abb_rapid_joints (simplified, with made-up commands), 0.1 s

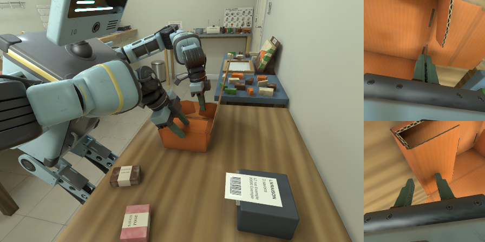R joints 150 41 -108 121 79 -59 94, 529 -104 87, 47 27 -84, 6 94 34, 45. L joints 145 27 -107 96 98 -76 64, 566 114 56, 18 -1 -98, 5 100 0, 2. Torso joints 285. Base. Camera 661 -635 438, -21 83 -51, 97 22 -5
T_ROB_R: MoveAbsJ [149.9,40.7,-107.9,120.9,79.5,-58.5,93.6], v10, fine, tool0;
T_ROB_R: g_MoveTo 44.8;
T_ROB_L: MoveAbsJ [145.2,27.4,-107.3,96.4,98.2,-76.3,63.7], v10, fine, tool0;
T_ROB_L: g_MoveTo 2.2;
Set_torso [284.6];
Set_base [0.0,0.0,0.0];

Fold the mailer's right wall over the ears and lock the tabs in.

T_ROB_R: MoveAbsJ [150.4,29.2,-113.1,116.0,76.4,-67.2,95.5], v500, fine, tool0;
T_ROB_R: g_MoveTo 45.3;
T_ROB_L: MoveAbsJ [144.6,27.1,-106.9,95.4,98.8,-76.1,62.0], v40, fine, tool0;
T_ROB_L: g_MoveTo 0.0;
Set_base [0.1,0.1,0.0];
